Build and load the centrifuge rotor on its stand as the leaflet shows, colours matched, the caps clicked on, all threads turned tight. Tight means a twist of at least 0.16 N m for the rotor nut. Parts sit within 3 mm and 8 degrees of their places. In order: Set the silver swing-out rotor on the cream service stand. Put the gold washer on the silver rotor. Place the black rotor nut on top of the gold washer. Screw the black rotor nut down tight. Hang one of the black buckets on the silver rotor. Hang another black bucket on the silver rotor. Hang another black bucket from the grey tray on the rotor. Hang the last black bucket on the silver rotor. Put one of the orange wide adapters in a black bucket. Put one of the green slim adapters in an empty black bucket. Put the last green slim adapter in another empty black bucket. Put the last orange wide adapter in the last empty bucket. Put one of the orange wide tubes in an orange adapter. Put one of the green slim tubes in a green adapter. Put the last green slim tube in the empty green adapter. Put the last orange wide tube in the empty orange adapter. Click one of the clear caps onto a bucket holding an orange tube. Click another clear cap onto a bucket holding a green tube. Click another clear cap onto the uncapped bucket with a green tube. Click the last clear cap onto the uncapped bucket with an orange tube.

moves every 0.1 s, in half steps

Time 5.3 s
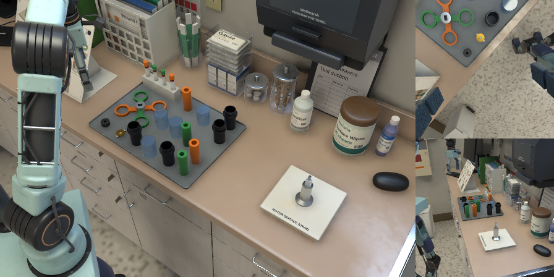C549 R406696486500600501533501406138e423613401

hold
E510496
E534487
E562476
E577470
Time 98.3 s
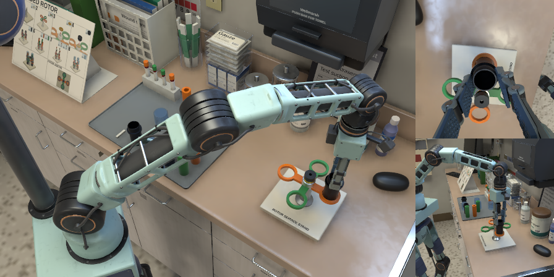C549 R578724410500600499473499404039e497638379

R500556500e511512491
R498554501e511512491
R500538500e507510496
R498518501
hold
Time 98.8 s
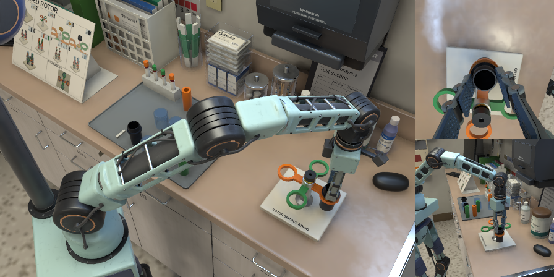C549 R578735410500600499473499404039e500641378

R500500500
hold
hold
R500500500500500500516
hold
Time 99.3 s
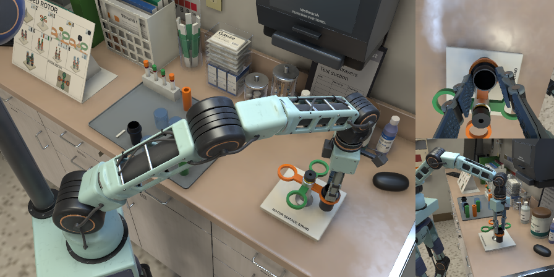C549 R578735410500600499473499404042e500641378

hold
hold
R500496500
R499478503500498500500
R494458509500496500500
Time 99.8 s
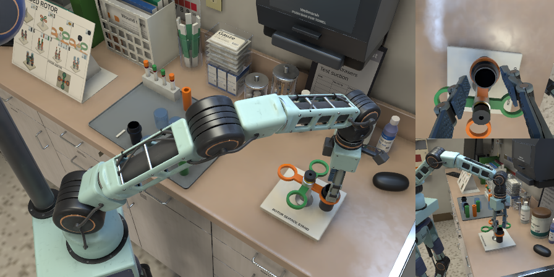C549 R578732410500600499474499403055e499641378

R477452530500492500500
R460458553500490500500
R447474571500488500500
R439488579500486500500
R437496582500486500500
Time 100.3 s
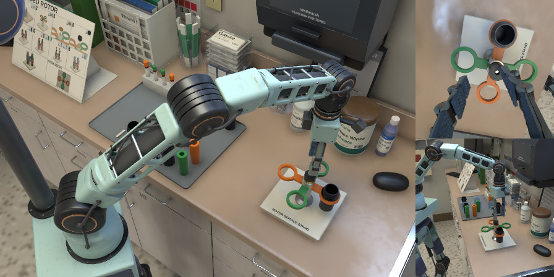C549 R565724427501600499485499401055e492633383

R438500584500488500500
R438504584500488500500
R437504585501486502500e485494529
R437504582501486502500e489498527
R437504582501486502500
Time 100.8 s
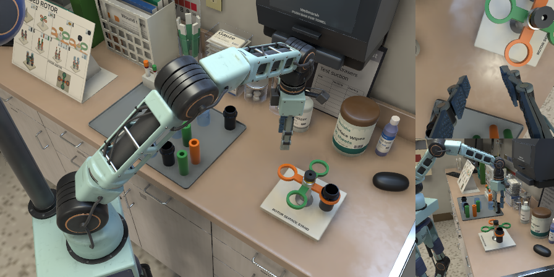C549 R547725450500600499497499400055e487630392

R437504582500486500500
R437504585500486500500
R437504585503486501500
R438504584503486501500
R437506585500486500500
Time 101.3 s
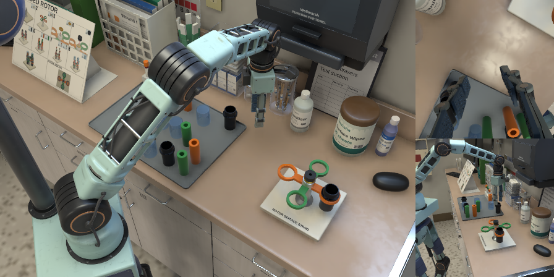C549 R530726474500600500511500401055e483630403

R438508584500488500500
R439512581501486502500e495520544
R442518579503486501500e497524545
R449528568502488499500e495526544
R457536555500490500500
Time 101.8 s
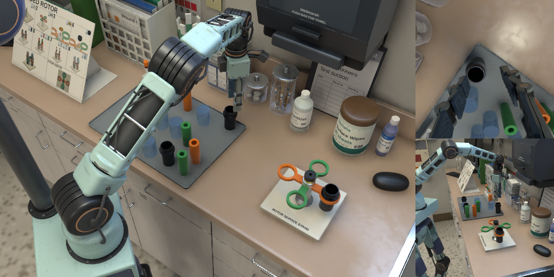C549 R516731493500600500522499402055e481636417

R476538533501494502500
R492534513503496501500
R498520501
R498506501
hold
hold
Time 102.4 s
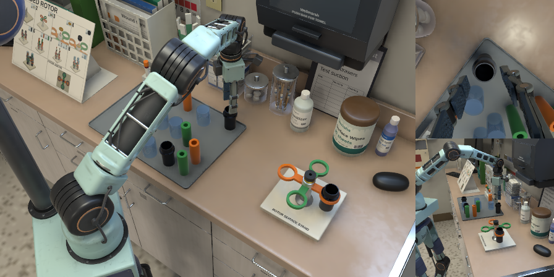C549 R512738498500600500525500403055e481640420

R502516499
R502534499
R500538500
R499528498
R499514498
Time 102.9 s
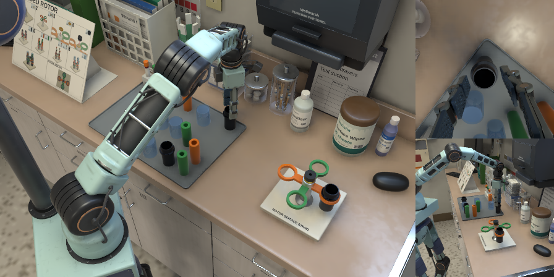C549 R513744498500600500525500403055e482642422

R500504500
hold
hold
R500500500500500500477
hold
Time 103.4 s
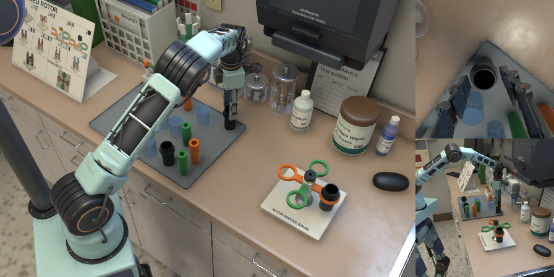C549 R513745498500600500525500403053e483642422

hold
hold
hold
hold
R500496500
R501478494500500500504
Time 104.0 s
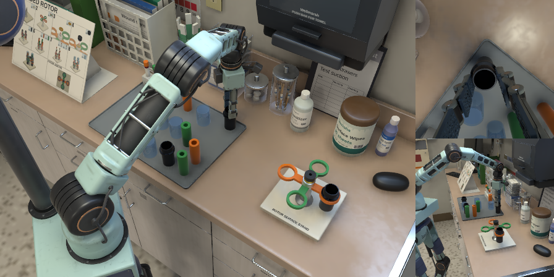C549 R513745498500600500525500403039e483642422

R506456487
R516444463
R530442440
R538450420
R541458410
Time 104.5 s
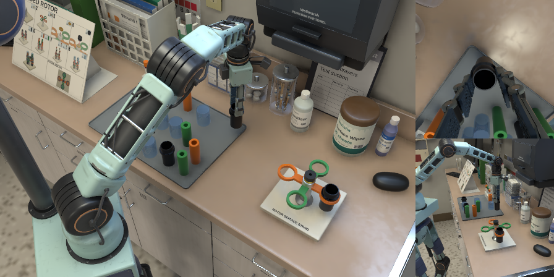C549 R518732485501600501525501403039e481632411

R544464406e502466434
R544468406
R545472405
R544472404
R542470405498500501500
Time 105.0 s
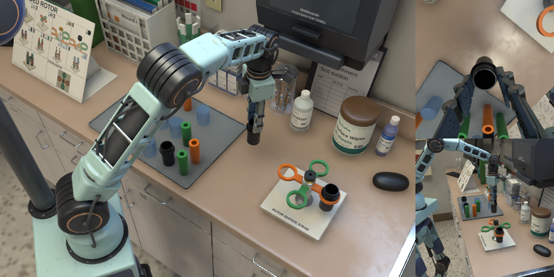C549 R530723459500600501525501403039e479623393

R544470404
R544472404
R547472404
R547470404e496492455
R545472405
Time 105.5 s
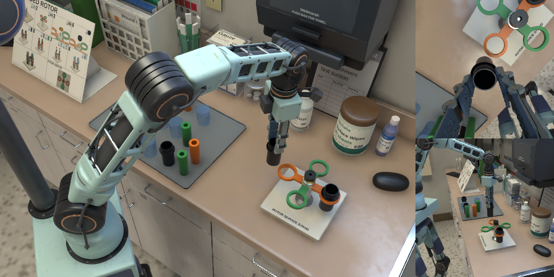C549 R542715433500600501526501403039e477619380

R546476403
R544482404
R539496414
R533512430
R522526457
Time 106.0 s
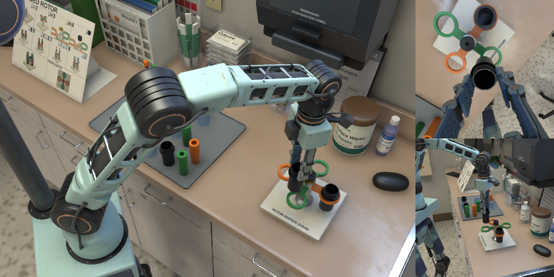C549 R552712410500600501526501403039e477619371

R509532482
R501522494
hold
R500498500
hold
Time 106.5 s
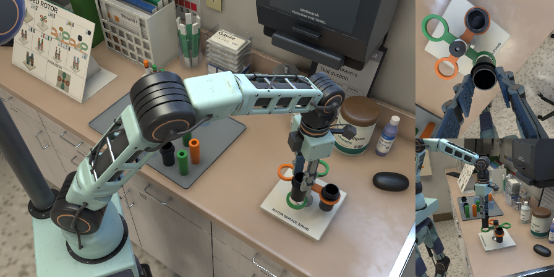C549 R554717406500600500525500403039e479620371

R501502502
R500508500
R498514501
R498516501
R501520502
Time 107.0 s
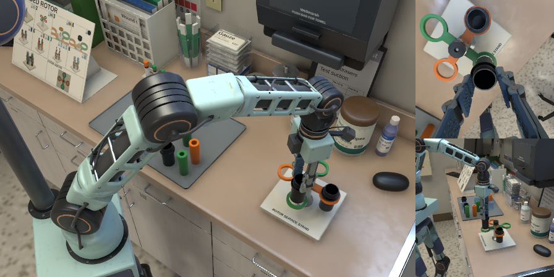C549 R554720406500600500525500403039e480621371

R501536502
R498552501e519514497
R500556500e521516496
R500554500e521516498
R498536501e514512500
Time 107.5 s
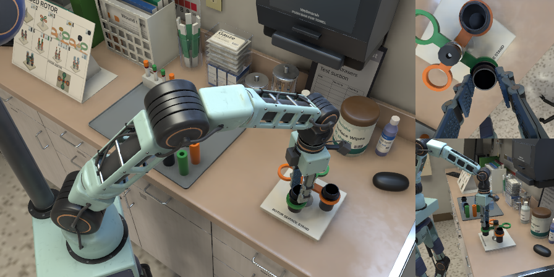C549 R555733406500600500525500403039e485625370

R498520501
hold
hold
hold
R500500500500500500516
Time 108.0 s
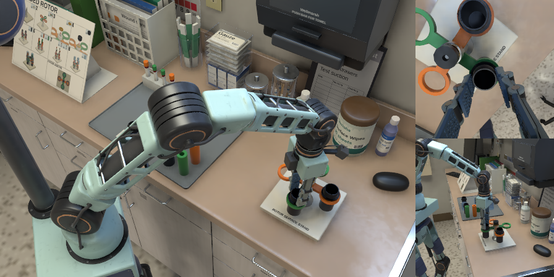C549 R555735406500600500525500403039e485626370

hold
hold
hold
R498488501
R493466504
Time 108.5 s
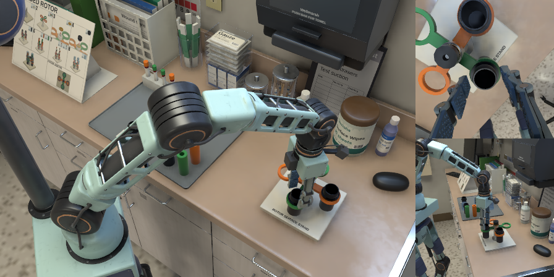C549 R554735406500600500525500403055e485625370

R474458515
R443468530
R420484546
R410496552498500501500
R405502556
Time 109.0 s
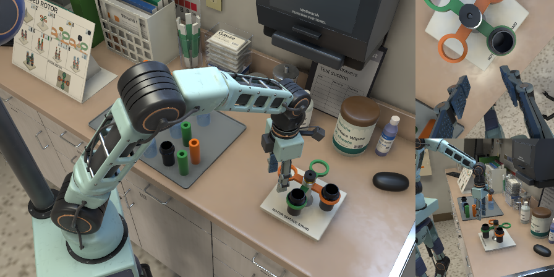C549 R538728416500600500525500403055e473617374

R405504556
R406504553
R406504553
R404506554
R404504554
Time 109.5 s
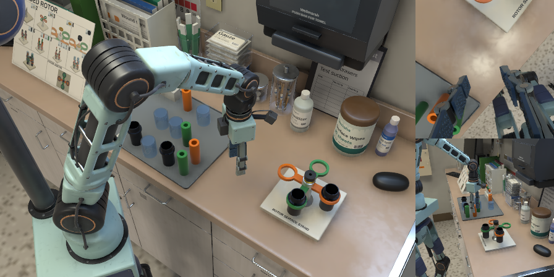C549 R512729431500600499525499403055e460610380

R407504555
R408504554
R407506555e478494514
R402506555e481496515
R406504553e483498518
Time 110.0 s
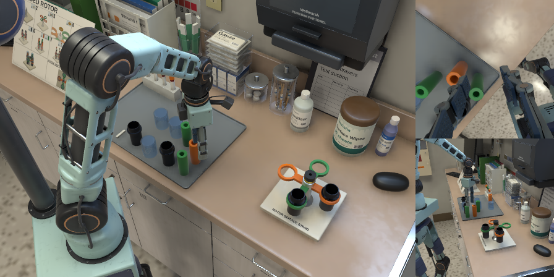C549 R489730445500600500525500403055e452608385

R405506556e488500522
R413512553e498504526
R424518545e506506527
R443524533e512508528
R464530519e517510525
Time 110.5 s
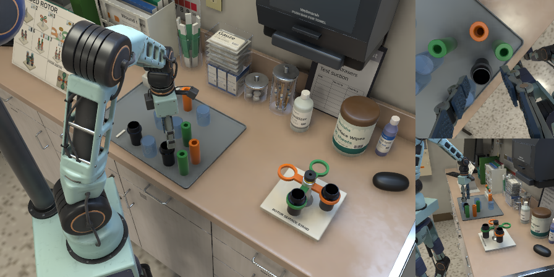C549 R464734459500600499525499403055e452609392

R486526507e515508516
R497514502e509504506
R500502500502500499500e502500499
Re499500498
hold
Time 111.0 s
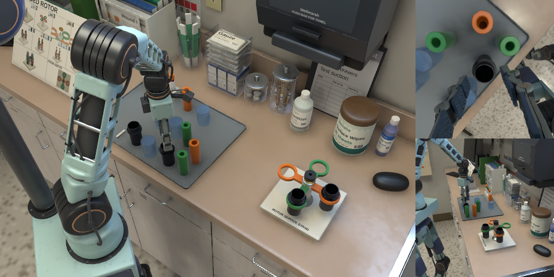C549 R462738460500600500525500403055e454610395

R500510500
R497526499
R497536499
R499534498
R499522498
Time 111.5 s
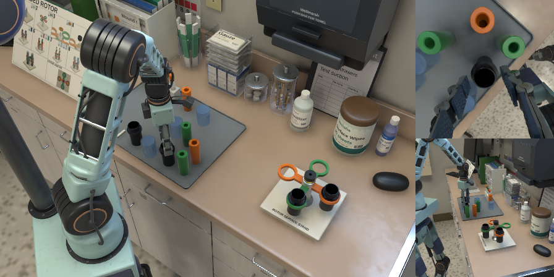C549 R462744460500600500525500403055e457613398

R500510500
hold
hold
hold
R500498500500500500477
hold
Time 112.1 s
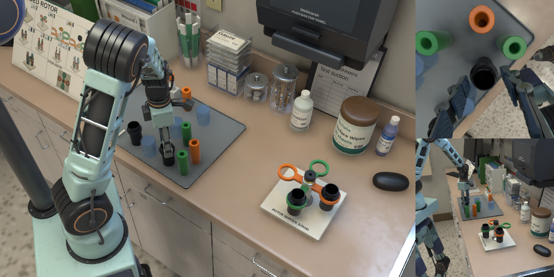C549 R462746460500600500525500403053e457613399

R500500500
hold
hold
hold
R500488500
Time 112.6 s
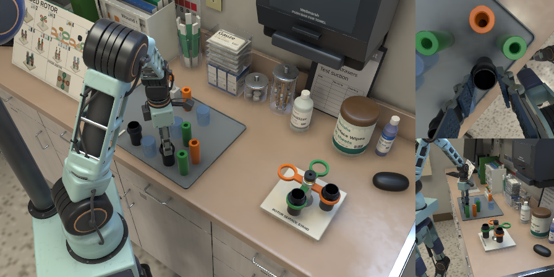C549 R462746460500600500525500403039e457613399

R502468499500498500504
R504442499
R508422497
R517410496498498501500
R527406494
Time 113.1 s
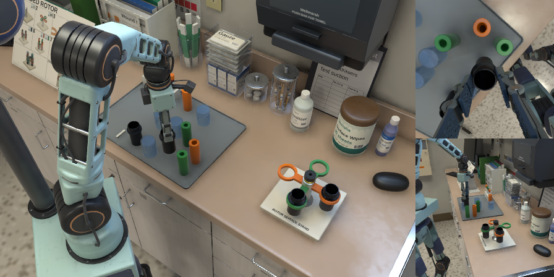C549 R464726459500600500527500404039e448608390

R545410492498498501500
R563422487500496500500
R579444481
R592468480498498501500
R603486478497498499500
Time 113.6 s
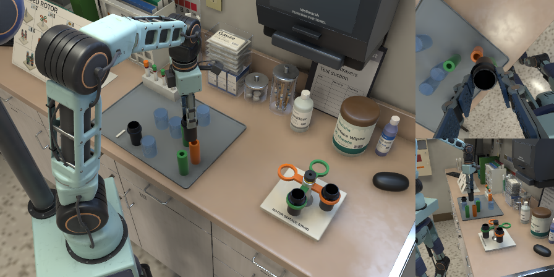C549 R484710455499600500530500404039e444606384

R604498476499496498500
R603500475
R603500475502498499500
R602502476e560522494
R603502478499498498500
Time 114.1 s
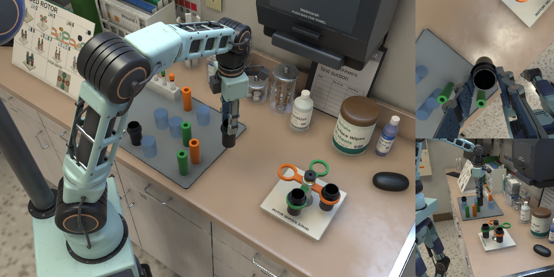C549 R513710448499600500532500405039e459610384

R604500476499496498500
R602500476
R602502476501498497500
R602502476501496497500
R600500477
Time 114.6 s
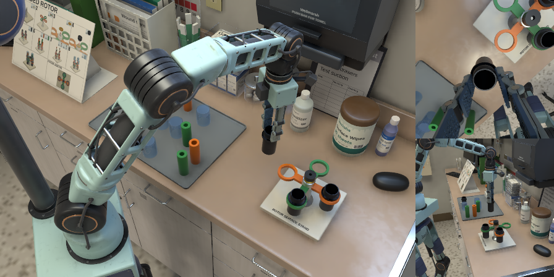C549 R541710441500600500535500406039e476619384

R603500478500498500500
R602502476500498500500
R603504478501496497500
R594508479
R582516482
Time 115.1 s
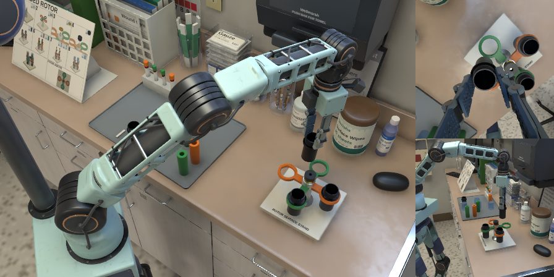C549 R568712434499600500537500407039e493634387

R560524486
R533528492499498498500
R513522498
R503510501
hold
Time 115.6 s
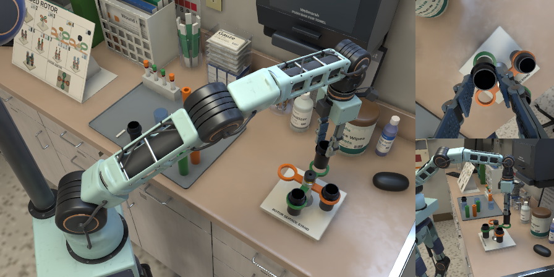C549 R574717433500600499538499408039e499642389

hold
hold
R500508500
R499516498e503502491
R499518498e505502489
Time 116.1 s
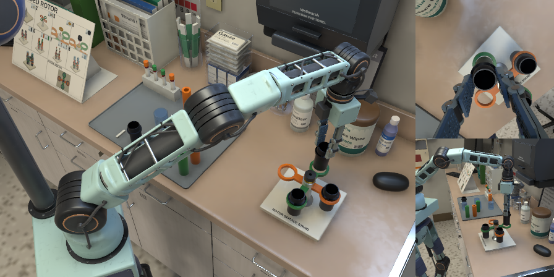C549 R574719433500600499538499408039e499642388

R499520498e504504495
R498536501
R498552501
R500556500
R499554498
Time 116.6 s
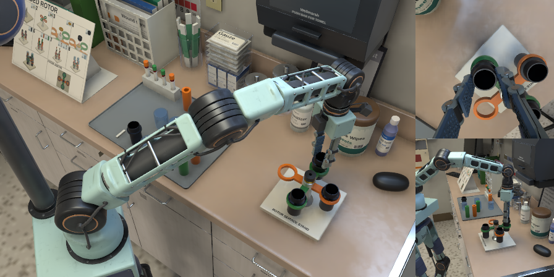C549 R574731433500600499538499407039e501645387

R500538500
R500520500
hold
hold
hold
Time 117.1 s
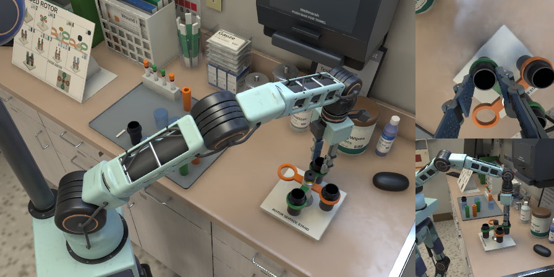C549 R574735433500600499538499407039e502646387

R500500500500500500516
hold
hold
hold
hold
hold
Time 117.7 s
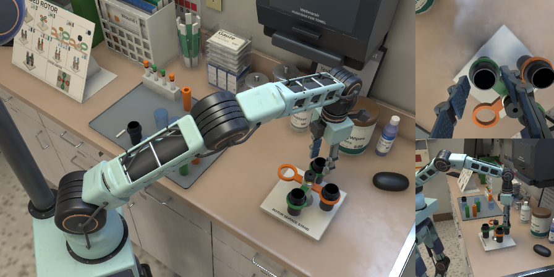C549 R574735433500600499538499407055e502646387

R498488501
R496466501
R477452508
R447454518500498500500
R421466529500496500500
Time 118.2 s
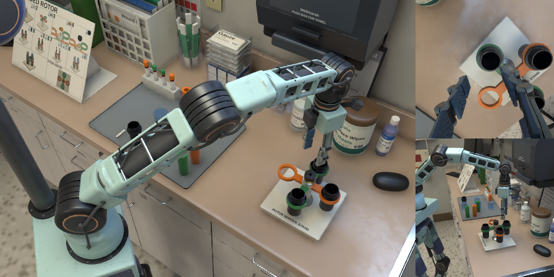C549 R566726435501600499539499408055e497639387

R407480533
R401494535498498501500e452448493
R398502534499498503500
R398504534501496502500
R397504537
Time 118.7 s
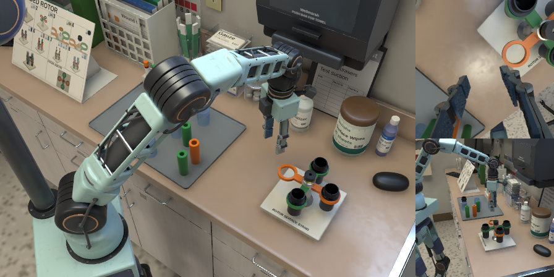C549 R539725445501600499541499409055e483625386

R401504535
R401506535499498503500
R398506534499496503500
R398506534
R400506533500498500500
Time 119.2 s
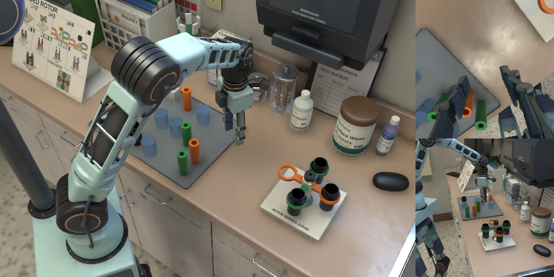C549 R514727454501600499543499410055e471617389

R401506535501496502500
R399506536
R399506536
R397506537500498500500e474494515
R400506533500496500500
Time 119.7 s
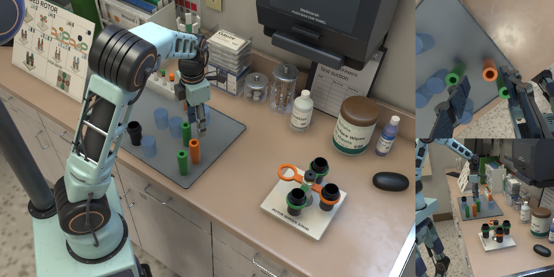C549 R486729464501600500545499411055e461613393

R400506533
R399504536501496502500
R399506536
R399506536
R399506536501498502500
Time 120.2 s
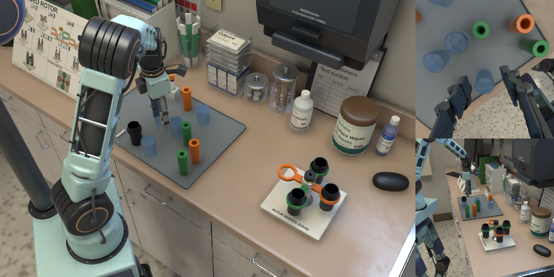C549 R456730475501600500547499412055e454613400

R399508536501496502500
R407512533
R421520529501498502500
R443526519
R466530510501498502500
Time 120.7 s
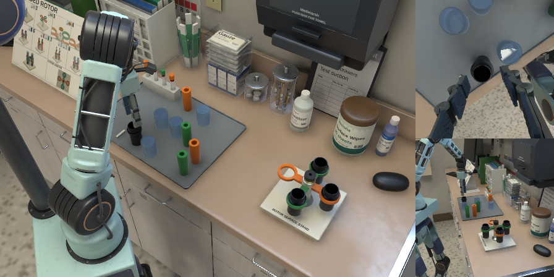C549 R434736482501600500549500413055e451616411

R487524506
R497512502
hold
R500500500500500500500
hold
R500500500
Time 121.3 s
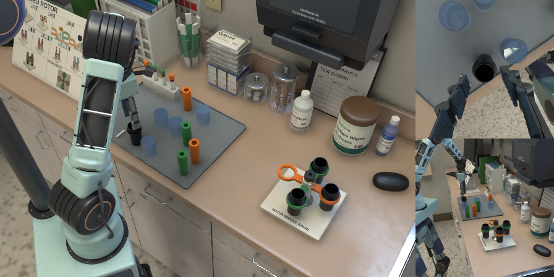C549 R433738483500600500550500413055e451617413

R500508500e511504505
R499526498
R501536497
R499534498
R500522500
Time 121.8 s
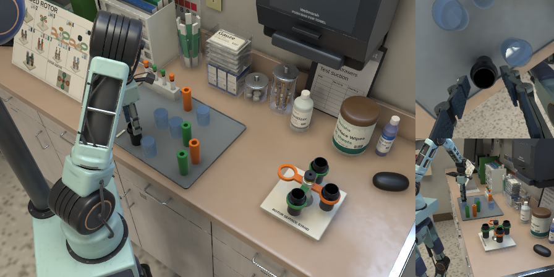C549 R433745482500600500550500413055e453619417

R500510500
hold
hold
hold
R500500500500500500477
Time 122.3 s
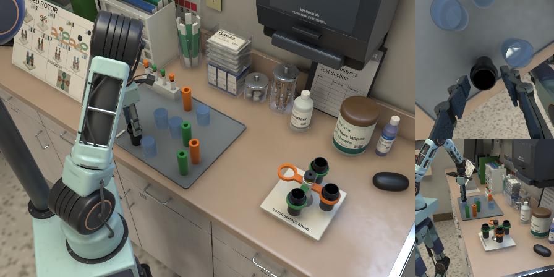C549 R433746482500600500550500413055e453620418

hold
hold
hold
hold
hold
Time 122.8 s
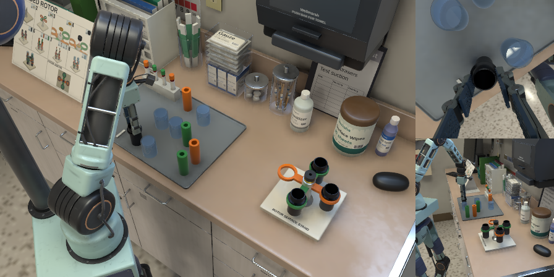C549 R433746482500600500550500413039e453620418

R503488501
R503464501500500500504
R506438498
R514418493
R532414486
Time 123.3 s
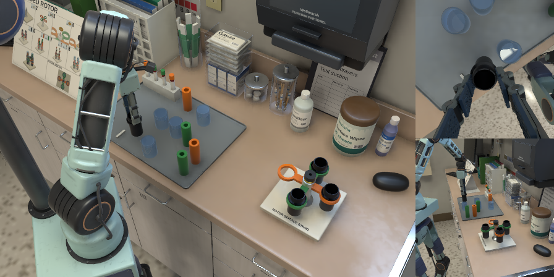C549 R436731481500600501550500413039e451615410

R551416479
R569428471
R583450462
R594470457
R598484456
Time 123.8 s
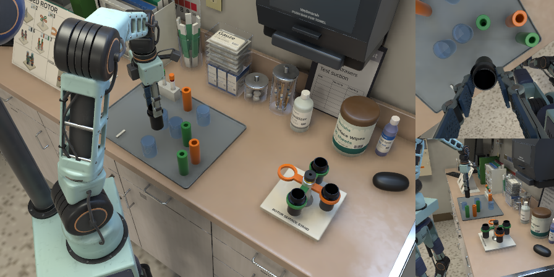C549 R457716472500600501550501413039e447608394

R598492456
R600494455
R600494455
R600494455
R600496455
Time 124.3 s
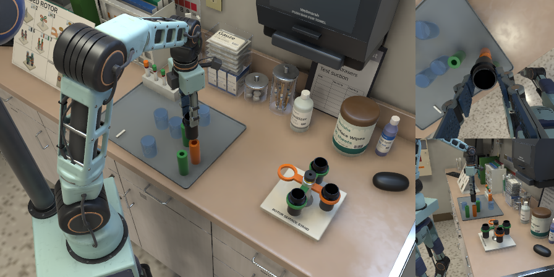C549 R485715459500600500550501413039e449608388

R600496455e536508486
R600494455e541512485
R602494454e538512489
R598494456
R599494458
